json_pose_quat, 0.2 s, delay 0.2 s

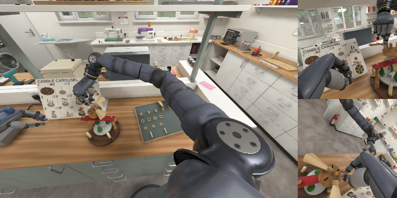R 605 -65 262, 7 8 -99, -15 99 7, 0, tips 15 41 124, 17 55 126, 7 45 63, -10 43 56, -22 42 51. L 685 153 212, -9 -62 -78, -69 60 -40, 5, tips 15 -37 125, 21 -57 126, 4 -57 126, -12 -57 122, -28 -60 109. Base. Head -41 43. Camera 112 -55 638, 55 -48 -68, -66 -75 0
{"right": {"position": [0.605, -0.065, 0.262], "rotation": [0.039, -0.075, 0.996, 0.037], "gripper": 0.000, "thumb": [0.015, 0.041, 0.124], "index": [0.017, 0.055, 0.126], "middle": [0.007, 0.045, 0.063], "ring": [-0.010, 0.043, 0.056], "little": [-0.022, 0.042, 0.051]}, "left": {"position": [0.685, 0.153, 0.212], "rotation": [0.164, 0.336, -0.880, 0.292], "gripper": 0.005, "thumb": [0.015, -0.037, 0.125], "index": [0.021, -0.057, 0.126], "middle": [0.004, -0.057, 0.126], "ring": [-0.012, -0.057, 0.122], "little": [-0.028, -0.060, 0.109]}, "base": [0.000, 0.000, 0.000], "head": [-0.723, 0.750]}

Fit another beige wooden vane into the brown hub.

{"right": {"position": [0.604, -0.065, 0.263], "rotation": [0.033, -0.070, 0.996, 0.049], "gripper": 0.001, "thumb": [0.017, 0.051, 0.121], "index": [0.018, 0.044, 0.122], "middle": [0.007, 0.044, 0.062], "ring": [-0.011, 0.044, 0.055]}, "left": {"position": [0.685, 0.152, 0.212], "thumb": [0.015, -0.036, 0.125], "little": [-0.028, -0.059, 0.109]}, "head": [-0.721, 0.751]}
